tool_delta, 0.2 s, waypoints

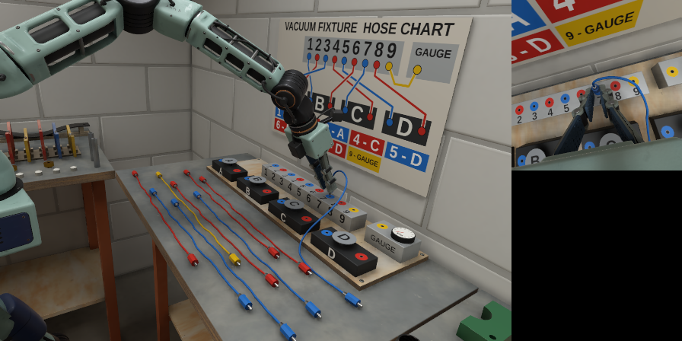R 204 343 831, 45 85 27, 53 0 -85, 14. Base. Camera 1287, 2 36 93, 100 -6 0

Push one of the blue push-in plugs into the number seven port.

R495500509500500500486 B500500500
